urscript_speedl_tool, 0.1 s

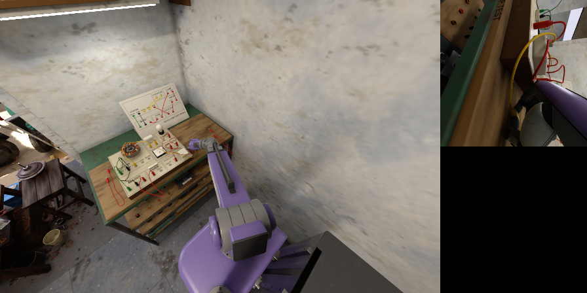R -181 807 687, -12 73 67, -99 -5 -11, 0, tips 17 40 103, 18 62 104, 7 33 77, -8 29 69, -17 30 60. Base. Head -42 50. Camera 1673, 0 76 65, 100 0 0

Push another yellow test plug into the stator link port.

speedl(in_tool([0.000, 0.000, 0.000, 0.00, 0.00, 0.00]), a=5)
rq_move(255)
set_thumb([-0.012, -0.012, 0.002])
set_index([-0.010, 0.011, 0.002])
set_middle([0.000, 0.000, 0.000])
set_ring([0.000, 0.000, 0.000])
set_little([0.000, 0.000, 0.000])
set_base([0.000, 0.000, 0.00])
set_head([0.00, 0.00])
